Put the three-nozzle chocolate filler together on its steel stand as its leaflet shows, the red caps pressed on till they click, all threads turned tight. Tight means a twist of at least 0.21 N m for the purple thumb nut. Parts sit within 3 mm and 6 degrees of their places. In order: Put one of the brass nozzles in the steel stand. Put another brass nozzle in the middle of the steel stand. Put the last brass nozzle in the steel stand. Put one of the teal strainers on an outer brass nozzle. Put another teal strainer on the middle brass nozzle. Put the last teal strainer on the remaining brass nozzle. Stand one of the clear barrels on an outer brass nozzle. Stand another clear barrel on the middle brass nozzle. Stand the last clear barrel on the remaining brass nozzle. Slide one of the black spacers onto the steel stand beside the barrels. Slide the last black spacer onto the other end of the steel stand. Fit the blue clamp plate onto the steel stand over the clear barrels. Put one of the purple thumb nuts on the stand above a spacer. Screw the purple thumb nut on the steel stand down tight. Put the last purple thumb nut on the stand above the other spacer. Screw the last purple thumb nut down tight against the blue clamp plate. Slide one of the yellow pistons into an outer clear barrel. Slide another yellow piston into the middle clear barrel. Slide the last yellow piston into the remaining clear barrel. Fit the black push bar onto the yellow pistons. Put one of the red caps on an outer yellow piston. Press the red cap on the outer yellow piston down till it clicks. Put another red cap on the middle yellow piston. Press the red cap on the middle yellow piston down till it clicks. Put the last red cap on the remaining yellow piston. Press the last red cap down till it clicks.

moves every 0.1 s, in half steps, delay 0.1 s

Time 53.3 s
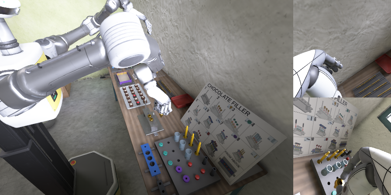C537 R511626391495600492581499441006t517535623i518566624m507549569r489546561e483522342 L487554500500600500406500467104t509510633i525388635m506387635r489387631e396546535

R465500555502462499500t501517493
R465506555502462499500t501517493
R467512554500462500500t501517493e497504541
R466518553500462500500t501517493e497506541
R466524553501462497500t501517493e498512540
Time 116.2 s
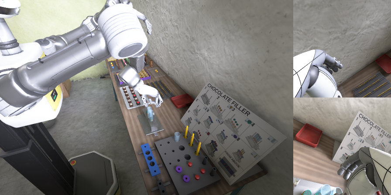C537 R501629411501600500600499500040t514523634i526579635m507579635r489543571e481519350 L486554501500600500406500467104t509510633i525388635m506387635r489387631e396546535

R568486426501516502500e501496438
R572502421501518502500
R571518420500518500500
R569528421499518498500
R567540425500516500500
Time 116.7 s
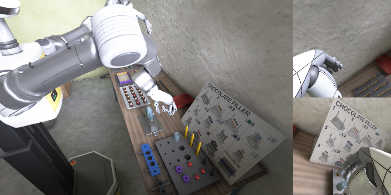C537 R518629393500600500599500486040t514523634i526579635m507579635r489543571e481518334 L487554500500600500406500467104t509510633i525388635m506387635r489387631e396546535

R563548430500516500500
R553556439500514500500
R542558455501510497500e516546499
R522554473501506497500e514540510
R508542490
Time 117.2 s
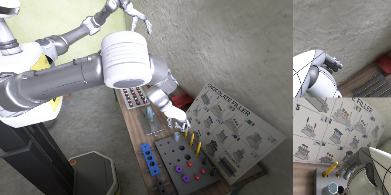C537 R532643378500600500597500474040t514523634i526579635m507579635r489543571e484529327 L487554500500600500406500467104t509510633i525388635m506387635r489387631e396546535

R499524498
hold
hold
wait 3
R497498499
hold
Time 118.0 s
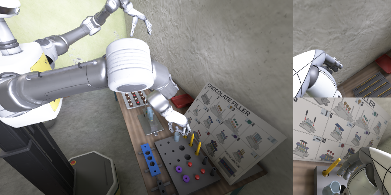C537 R532647377500600500596500474040t514523634i526579635m507579635r489543571e486533328 L487554500500600500406500467104t509510633i525388635m506387635r489387631e396546535

R497498499
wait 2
R497504499
R497510499
R497516499
R499518498
R499516498
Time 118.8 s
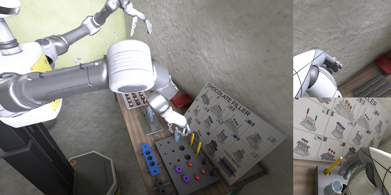C537 R532649377500600500596500474040t514523634i526579635m507579635r489543571e486534329 L487554500500600500406500467104t509510633i525388635m506387635r489387631e396546535

R499514498
R496512498
R496508498
hold
hold
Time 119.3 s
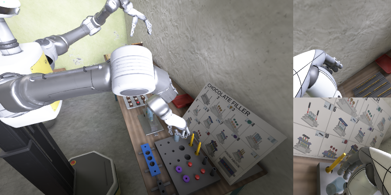C537 R532653377500600500597500474040t514523634i526579635m507579635r489543571e487537330 L487554500500600500406500467104t509510633i525388635m506387635r489387631e396546535

Rt500501500i499499500m500498500
Rt501504500i499496500m500495500
hold
Rt501504500i500496500m500495500
Rt501503500i500496500m500495500
Rt500503500m500495500
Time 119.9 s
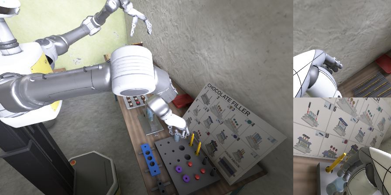C537 R532653377500600500596500474031t515527634i525575635m507573635r489543571e487537330 L487554500500600500406500467104t509510633i525388635m506387635r489387631e396546535

Rt500503500i500496500m500495500
R499500498t500503500i500496500m500495500
Rt500499500m500499500
Ri500496500
Rt500502500i500501500m500498499
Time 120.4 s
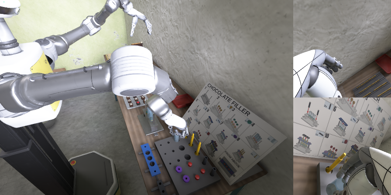C537 R532653377500600500596500474025t515528634i525570635m507569636r489543571e487537330 L487554500500600500406500467104t509510633i525388635m506387635r489387631e396546535

Rt501508499i500499500m500495499r500500499
R497498499t501512498i500497499m500494498r500500497
Rt501511498
Rt501511498i499495499m500493498r500500497
Rt501511498r500500497
R499492498t501511497r500500497
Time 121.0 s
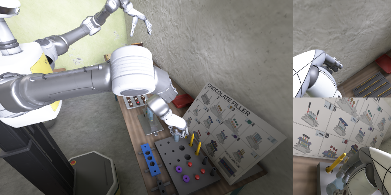C537 R532653377500600500596500474022t515530634i526569635m507568636r489543569e487537330 L487554500500600500406500467104t509510633i525388635m506387635r489387631e396546535

R497470499t501511497m500492497r500500497
R497446499t501512497r500501497
R496428501t501512497i499495498r500501497
R493418505t501512497r500501497
R482412517500496500500t501513497e481446494
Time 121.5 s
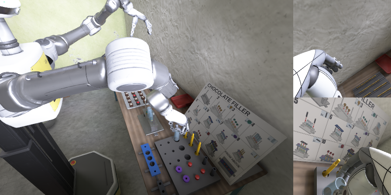C537 R532644377500600500596500474022t515530634i525569635m507568636r489544563e485531327 L487554500500600500406500467104t509510633i525388635m506387635r489387631e396546535

R471406532500494500500t501514496i500494498r500501498e478440500
R460404544498492501500t501515496m499491496e477442506
R453404552498490501500t501515496r500502499e477444509
R450406554499488503500t501514496i499494499e475446513
R447408558501488502500t501514496
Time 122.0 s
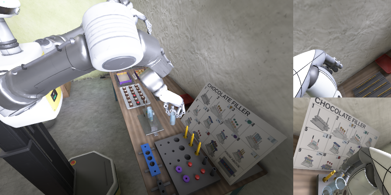C537 R525621386501600500598499479022t515530634i526568635m507568636r489546561e479515327 L487554500500600500406500467104t509510633i525388635m506387635r489387631e396546535

R444412560500488500500t501514496
R442416564500488500500t501515496
R440422568500488500500t501515496m500492497
R438430572501486502500t501515496
R438448572501484502500t501515496e483472546
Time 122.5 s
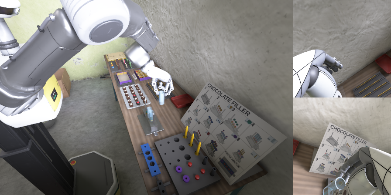C537 R511599402501600500599499490022t515530634i526568635m507568636r489547560e472502331 L487554500500600500406500467104t509510633i525388635m506387635r489387631e396546535

R439470566498486501500t501515496
R446500559500488500500t501515496
R456526549501490502500t501515496
R466560535501492502500t501515496
R474586525500494500500t501515496
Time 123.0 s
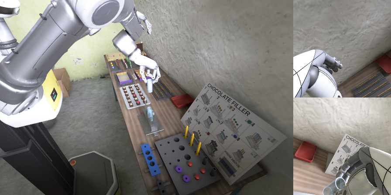C537 R497594419500600500600500501022t515530634i526568635m507568636r489547560e469498344 L486554501500600500406500467104t509510633i525388635m506387635r489387631e397546535

R481606515t501515496e527554564
R488614508t501515496e528562558
R494612502t501515496e529568550
R498604497t501515496e527570542
R499584496t501515496e521560531
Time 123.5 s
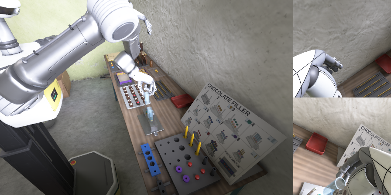C537 R493620424500600499600500504022t515530634i526568635m507568636r489547560e476512359 L487554501500600500406500467104t509510633i525388635m506387635r489387631e396546535

R498562497e516548523
R499530498e510526510
R498510497e505512504
Re502504499
hold
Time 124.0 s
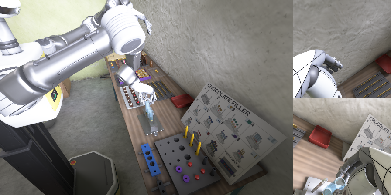C537 R494634424500600500600500504022t515530634i526568635m507568636r489547560e479521364 L487554501500600500406500467104t509510633i525388635m506387635r489387631e396546535

hold
R499498496502500499500
R499500496
R498504497501500497500
R498510497
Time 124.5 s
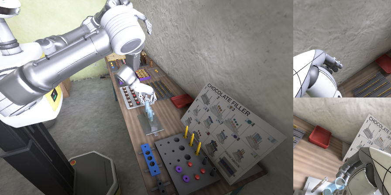C537 R494634423501600500600499504022t515530634i526568635m507568636r489547560e479521364 L487554501500600500406500467104t509510633i525388635m506387635r489387631e397546535

R498516497
R498518497
R499516498
R499514498
R498510497
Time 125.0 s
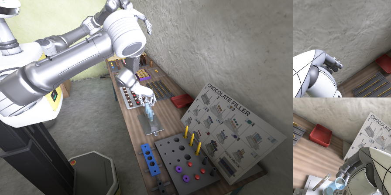C537 R493638423501600500600499504022t515530634i526568635m507568636r489547560e480524366 L487554501500600500406500467104t509510633i525388635m506387635r489387631e397546535

R498508497
hold
hold
hold
Rt501511498i499495499m500494498
Rt500504499i500498499m500498499
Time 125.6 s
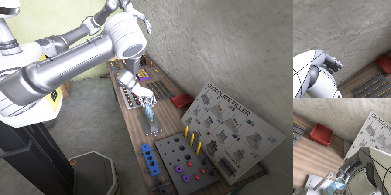C537 R493640423502600500600498504022t515530634i526568635m507568636r489547560e480525366 L486554500500600500406500467104t509510633i525388635m506387635r489387631e397546535

Rt500499500i500501500m500501500
hold
Ri500501500m500501500
Rt500499500i500501500m500501500
Rt500497500i500503500m500503500
Rt499493500i500507500m500508500r500499503
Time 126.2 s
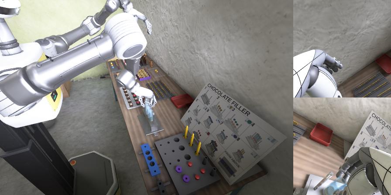C537 R493640423501600500600499504026t515528634i526570635m507570636r489547560e480525366 L487554501500600500406500467104t509510633i525388635m506387635r489387631e397546535

Rt499495500r500499506
Rt500498500r500499506
Rt500501500r500499506
Rr500498505
R499494498
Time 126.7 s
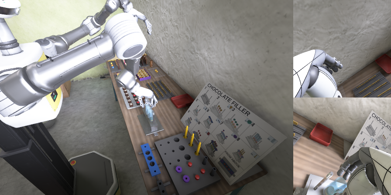C537 R493640423501600500600499504038t514524634i526577635m507578636r489545568e480525366 L487554501500600500406500467104t509510633i525388635m506387635r489387631e397546535

R499476498m500500499r500499502
R499454496r500500501
R504446488
R511450478
R531458457e500468447
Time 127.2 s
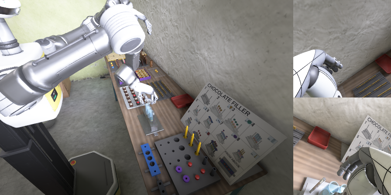C537 R494632422502600500600498504037t514524634i526577635m507578635r489544571e479520363 L486554501500600500406500467104t509510633i525388635m506387635r489387631e397546535

R548468436t500502500i499498500m500499500e504474427
R562480417500498500500t501505500i499496500m500496500e508484412
R566490409e507494408
R568496408t500502500i500499500m499500500e507502411
R568502408t500506499i500497500m500498500r500500499e505508415
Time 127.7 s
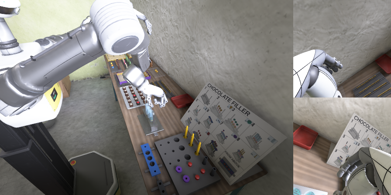C537 R508626404501600500600499505029t515528634i525573635m507574635r489544571e479514344 L487554500500600500406500467104t509510633i525388635m506387635r489387631e396546535

R568506408500500500500t500501500i501500500m500500501r500500501e503514416
R568510408t500505499i500497500m500497500r500500499e504532403
R568514408t500498500i500501500m500499500r500500501e503538408
R568514408500500500500e498534419
R568516408i500501500e496540423
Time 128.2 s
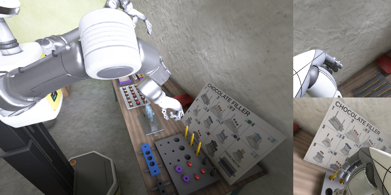C537 R523628384501600500600499505024t516532634i526572635m507573635r489544571e479519320 L487554500500600500406500467104t509510633i525388635m506387635r489387631e396546535

R567518410500500500500e495542429
R566520409e494534446
R565520412e494538448
R565522412e494546448
R565524412
